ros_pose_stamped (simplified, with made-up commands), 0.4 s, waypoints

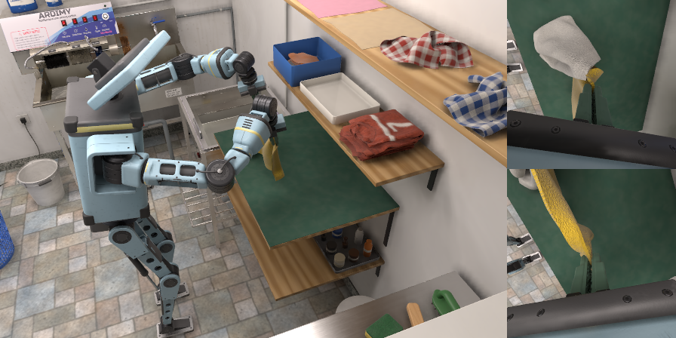R 588 -147 1128, 23 21 -95, 96 -19 19, 4. L 603 100 1158, 25 -1 -97, 93 -27 25, 3. Base. Camera 154 -1411 2092, 20 75 -64, 95 -30 -5
right_pose: {position: {x: 0.5876, y: -0.1466, z: 1.1277}, orientation: {x: -0.756, y: -0.635, z: -0.157, w: 0.006}}
right_gripper: {position: 0.0039}
left_pose: {position: {x: 0.6031, y: 0.0998, z: 1.1583}, orientation: {x: 0.791, y: 0.598, z: 0.100, w: 0.081}}
left_gripper: {position: 0.0026}
base: {forward: 0.0000, left: 0.0000, turn_left: 0.000}

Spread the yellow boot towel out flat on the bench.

right_pose: {position: {x: 0.5936, y: -0.1674, z: 1.1626}, orientation: {x: -0.697, y: -0.700, z: -0.154, w: -0.002}}
right_gripper: {position: 0.0000}
left_pose: {position: {x: 0.5926, y: 0.0993, z: 1.1640}, orientation: {x: 0.788, y: 0.605, z: 0.085, w: 0.069}}
left_gripper: {position: 0.0000}
